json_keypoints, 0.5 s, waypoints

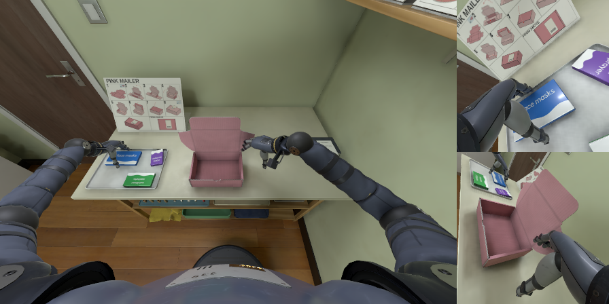R 507 -109 925, 9 10 -99, 69 71 14, 96, tips 15 -12 123, 21 106 124, 4 106 125, -12 106 122, -28 105 102. L 593 548 813, 0 0 -100, -100 0 0, 96, tips 15 11 123, 21 -101 126, 4 -105 125, -13 -105 122, -28 -102 104. Base. Head 0 52. Camera 126 0 1449, 62 0 -79, 0 -100 0
{"right": {"points": [495.2, -121.0, 1044.2, 466.6, -149.8, 917.2, 546.5, -67.3, 933.5], "thumb": [15.2, -12.2, 122.7], "index": [20.9, 105.6, 124.2], "middle": [3.9, 106.2, 125.3], "ring": [-12.2, 106.5, 121.8], "little": [-28.3, 104.5, 102.2]}, "left": {"points": [593.7, 547.9, 932.8, 535.2, 547.8, 813.0, 651.2, 547.6, 812.5], "thumb": [14.9, 11.3, 123.0], "index": [20.9, -100.6, 125.8], "middle": [3.8, -104.7, 125.0], "ring": [-12.5, -104.8, 122.0], "little": [-27.9, -101.9, 103.6]}, "base": [0.0, 0.0, 0.000], "head": [-0.001, 0.907]}

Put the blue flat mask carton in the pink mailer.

{"right": {"points": [494.8, -121.4, 1044.3, 466.2, -150.0, 917.3, 546.1, -67.6, 933.7], "thumb": [15.3, -12.2, 122.6], "index": [20.9, 105.8, 124.6], "middle": [3.9, 105.7, 125.2], "ring": [-12.1, 107.3, 121.8], "little": [-27.6, 103.9, 102.4]}, "left": {"points": [576.6, 547.4, 924.5, 518.3, 547.5, 804.7, 634.3, 547.4, 804.3], "index": [21.0, -104.4, 124.3], "middle": [3.7, -104.5, 125.0], "little": [-27.8, -103.9, 102.7]}, "base": [-0.1, 0.0, 0.000], "head": [-0.003, 0.907]}
